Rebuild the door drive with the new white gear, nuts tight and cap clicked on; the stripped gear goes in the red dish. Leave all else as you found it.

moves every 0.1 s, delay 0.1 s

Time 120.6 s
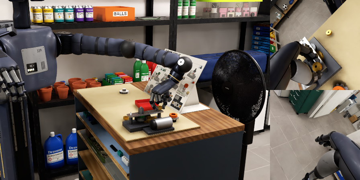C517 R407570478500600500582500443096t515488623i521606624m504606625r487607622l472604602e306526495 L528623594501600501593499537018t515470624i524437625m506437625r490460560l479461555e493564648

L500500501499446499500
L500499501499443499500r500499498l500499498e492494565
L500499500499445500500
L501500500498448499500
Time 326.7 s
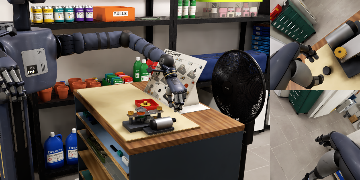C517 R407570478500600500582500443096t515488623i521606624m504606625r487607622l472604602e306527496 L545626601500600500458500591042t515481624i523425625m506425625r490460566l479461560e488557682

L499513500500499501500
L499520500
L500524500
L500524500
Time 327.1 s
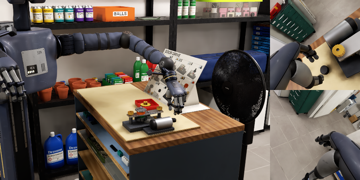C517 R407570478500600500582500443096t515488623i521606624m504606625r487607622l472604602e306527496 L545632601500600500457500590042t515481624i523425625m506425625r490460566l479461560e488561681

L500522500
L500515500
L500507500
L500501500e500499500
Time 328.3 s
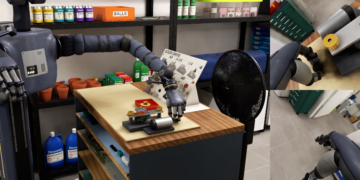C517 R407570478500600500582500443096t515488623i521606624m504606625r487607622l472604602e306527496 L545640601500600500457500590021t515470624i524434625m506434625r490460564l478461558e489563679

Li498510497m499511496r500500497l501499498
Ll501500498
Lr500500497l500500498
Ll500500498
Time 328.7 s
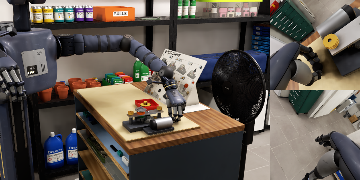C517 R407570478500600500582500443096t515488623i521606624m504606625r487607622l472604602e306527496 L545640601500600500457500590020t515470624i523435625m506435625r490460561l479460555e489563679

L500495500r500499497l500500498
L500486500
L500478500t501481494r500499498l500499498
L500472500e497487506
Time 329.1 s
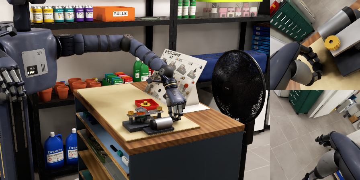C517 R407570478500600500582500443096t515488623i521606624m504606625r487607622l472604602e306527496 L545636601500600500457500590020t515470624i523435625m505435625r490459558l479460553e488561680

L497470500e497484506
L493468498r500499499l500499499
L482469492
L466471485
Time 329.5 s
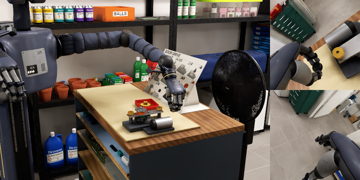C517 R407570478500600500582500443096t515488623i521606624m504606625r487607622l472604602e306527496 L543623600500600500457500590020t515470624i523435625m505435625r490459557l478459551e487555684

L453478479r499498499
L446485476
L446491476e498487501
L451493478
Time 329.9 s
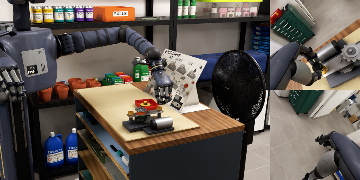C517 R406570478500600500582500443096t515488623i521606624m504606625r487607622l472604602e306527496 L522615591500600500457500590020t515470624i523435625m505435625r490457556l478459551e485549686

L461496482
L473500488
L484502493
hold
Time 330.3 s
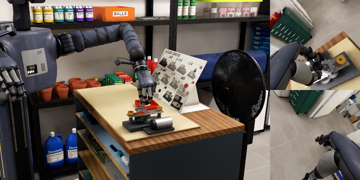C517 R406570478500600500582500443096t515488623i521606624m504606625r487607622l472604602e306527496 L507614584500600500457500590020t515470624i523435625m505435625r490457556l478459551e486548684

L499501500499501500500
L500500500
hold
L499501500
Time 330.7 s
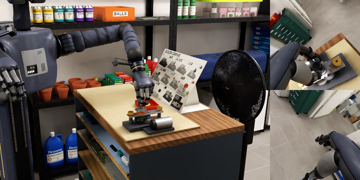C517 R407570478500600500582500443096t515488623i521606624m504606625r487607622l472604602e306527496 L507614584500600499458500591020t515470624i523435625m505435625r490457556l478459551e486548684

L499503501
L499504501501500500500
L499505500t500481494
L499505500
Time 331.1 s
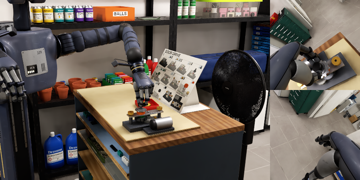C517 R407570478500600500582500443096t515488623i521606624m504606625r487607622l472604602e306527496 L506616584500600500458500591020t515470624i523435625m505435625r490457556l478459551e486548684

L500505500
L500505500
L500506500
L500506500
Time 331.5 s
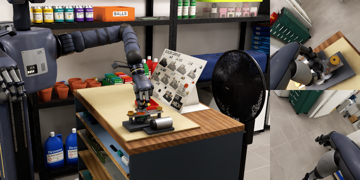C517 R406570478500600500582500443096t515488623i521606624m504606625r487607622l472604602e306527496 L506618584500600500458500591020t514471624i523436625m505435625r490457556l478459551e486549683

L500507500
L500508500
hold
hold
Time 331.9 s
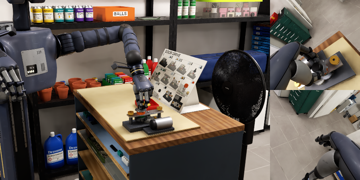C517 R406570478500600500582500443096t515488623i521606624m504606625r487607622l472604602e306527496 L506618584500600500458501591020t514471624i523436624m505435624r490457556l478459551e486550683

L500503501
L500500501
L501498500
L500496500e499494501
L500496500
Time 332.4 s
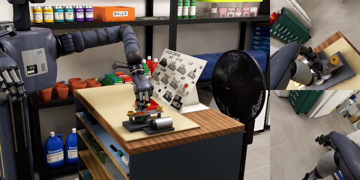C517 R407570478500600500582500443096t515488623i521606624m504606625r487607622l472604602e306527496 L506618584500600500458500591020t514471624i523436625m505435625r490457556l478459551e486549683

hold
hold
L499500500
hold
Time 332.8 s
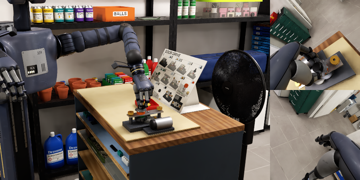C517 R407570478500600500582500443096t515488623i521606624m504606625r487607622l472604602e306527496 L506618584500600500458500591020t514471624i523436625m505435625r490457556l478459551e486548683

hold
Lt503481494i499508498
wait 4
Lt501486496i499506498m500507497
Lt500496499i500502499m500502499
Lt500501500i500499500m500499500
Lt500502500i500498500m500498500
Lt500503500i500497500m500497500
L500500500t500505500i500496500m500496500
Lt501508500i500492500m500492500r500501502l500501501
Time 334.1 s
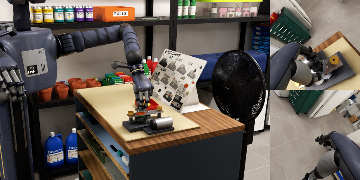C517 R407570478500600500582500443096t515488623i521606624m504606625r487607622l472604602e306527496 L506617584500600500458500591027t514474624i523433625m505431625r490457556l478459551e486548683

Lm501494500r500502506l501502505
Lr500501504
Lr500501506
L500497500r500501505l500500502
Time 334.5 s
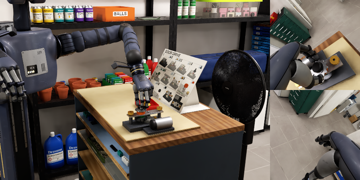C517 R407570478500600500582500443096t515488623i521606624m504606625r487607622l472604602e306527496 L506618584500600500458500591041t515481624i523426625m506425625r490458561l479461555e486548683

L500487500r500502503
L500475500r500500502l500500502
L497464502500498500500r500500501
L491458506500494500500r500500501l501500502
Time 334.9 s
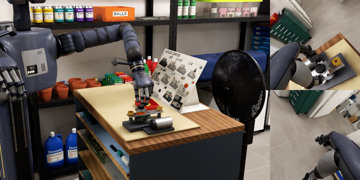C517 R407570478500600500582500443096t515488623i521606624m504606625r487607622l472604602e306527496 L506610584500600500458500591041t515481624i523425625m506425625r490460565l478461558e485546685

L480458513500487500500e489485515
L471462519500481500500e488486515
L467466521500478500500l500500501e488486516
L469470520500479501500
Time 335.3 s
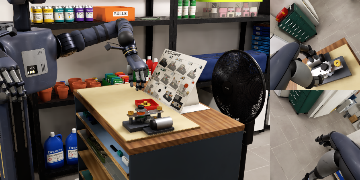C517 R407570478500600500582500443096t515488623i521606624m504606625r487607622l472604602e306527496 L498595589500600500443500582041t515481624i523425625m506425625r490460566l479461559e481542690

L476478515501484501500
L484486510501489500500
L492494505
L498498501
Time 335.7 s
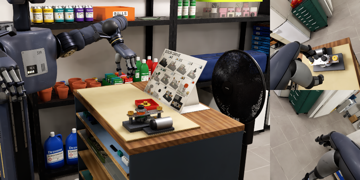C517 R406570478500600500582500443096t515488623i521606624m504606625r487607622l472604602e306527496 L487584596501600500424501565041t515481624i523425625m506425625r490460566l478461560e478537694

hold
hold
hold
hold
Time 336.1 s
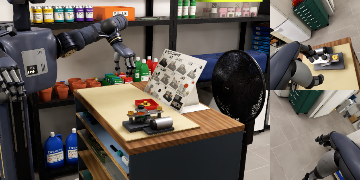C517 R407570478500600500582500443096t515488623i521606624m504606625r487607622l472604602e306527496 L487584596500600500424500565041t515481624i523425625m506425625r490460566l478461560e478537693

hold
hold
hold
hold
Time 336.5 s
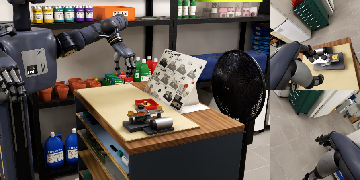C517 R407570478500600500582500443096t515488623i521606624m504606625r487607622l472604602e306527496 L487584596500600500424500565041t515481624i523425625m506425625r490460566l478461560e478537693

hold
hold
hold
hold
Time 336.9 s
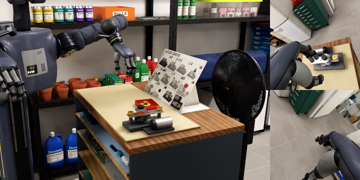C517 R407570478500600500582500443096t515488623i521606624m504606625r487607622l472604602e306527496 L487584596500600500424500565041t515481624i523425625m506425625r490460566l478461560e478537693

done
